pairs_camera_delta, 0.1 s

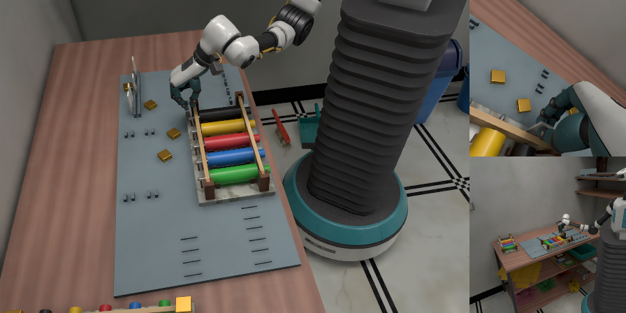R -127 -146 1092, 4 67 74, -100 9 -2, 0, tips 15 40 124, 24 53 125, 7 55 125, -10 43 56, -22 42 51. Base. Camera 1621, -1 -68 -73

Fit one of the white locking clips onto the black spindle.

position x=+1 y=+5 z=+7 rotation rx=+0.2 ry=+0.2 rz=-0.2 grip=+1 thumb thumb_x=+4 thumb_y=+24 thumb_z=-10 index index_x=-4 index_y=-13 index_z=-6 middle middle_x=-1 middle_y=-11 middle_z=-5 ring ring_x=+0 ring_y=-1 ring_z=+0 little little_x=+0 little_y=+0 little_z=+0 | base forward=+0 left=+0 turn_left=+0.0
